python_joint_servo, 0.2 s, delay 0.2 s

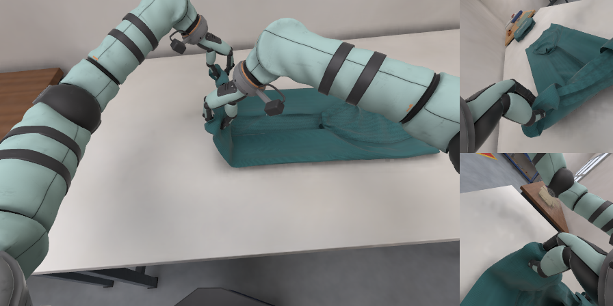R joints 98 19 -67 71 124 -68 -16, 490 174 910, -1 7 -100, -19 98 7, 0, tips 14 38 102, 14 51 105, 4 48 104. L joints 77 49 -35 63 114 -95 -8, 662 235 910, -3 6 -100, -51 86 7, 2, tips 12 -33 103, 15 -48 105, 4 -47 104. Torso joints 166. Base. Head 18 42. Camera 188 34 1269, 53 23 -81, 30 -95 -6
right.servo_j([1.716, 0.324, -1.177, 1.236, 2.170, -1.192, -0.286])
right.gripper.move(0.000)
right.move_thumb(0.014, 0.038, 0.102)
right.move_index(0.014, 0.051, 0.105)
right.move_middle(0.004, 0.048, 0.104)
left.servo_j([1.337, 0.852, -0.610, 1.100, 1.991, -1.664, -0.136])
left.gripper.move(0.002)
left.move_thumb(0.012, -0.033, 0.103)
left.move_index(0.015, -0.048, 0.105)
left.move_middle(0.004, -0.047, 0.104)
torso.move(0.166)
base.move(0.000, 0.000, 0.000)
head.move(0.315, 0.733)

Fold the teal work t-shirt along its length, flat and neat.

right.servo_j([1.714, 0.325, -1.176, 1.237, 2.171, -1.191, -0.288])
right.move_thumb(0.016, 0.058, 0.091)
right.move_index(0.017, 0.032, 0.097)
right.move_middle(0.004, 0.040, 0.100)
left.servo_j([1.337, 0.852, -0.610, 1.101, 1.991, -1.664, -0.134])
left.gripper.move(0.000)
left.move_thumb(0.016, -0.058, 0.090)
left.move_index(0.017, -0.030, 0.097)
left.move_middle(0.004, -0.039, 0.100)
base.move(0.029, -0.081, -0.001)
